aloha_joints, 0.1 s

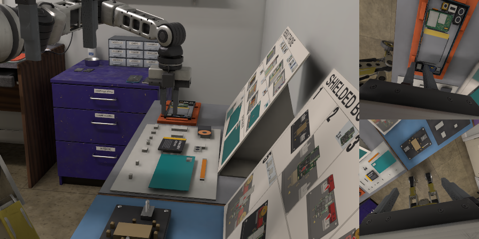R joints 123 19 -86 88 -59 105 -106, 384 -42 285, 0 0 -100, 0 -100 0, 110. L joints 63 103 -71 116 91 -81 -56, 292 472 27, 0 1 -100, 94 34 0, 21. Torso joints 347. Base. Camera 811 -517 394, -42 85 -33, 89 45 3
[1.101, 1.793, -1.245, 2.018, 1.591, -1.411, -0.983, 0.19, 2.139, 0.339, -1.500, 1.540, -1.027, 1.827, -1.849, 1.00, 0.347, 0.000, 0.000, 0.000]

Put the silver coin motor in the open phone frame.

[1.116, 1.776, -1.201, 2.055, 1.603, -1.465, -0.930, 0.22, 2.139, 0.339, -1.500, 1.539, -1.027, 1.828, -1.850, 1.00, 0.347, 0.000, 0.000, 0.000]
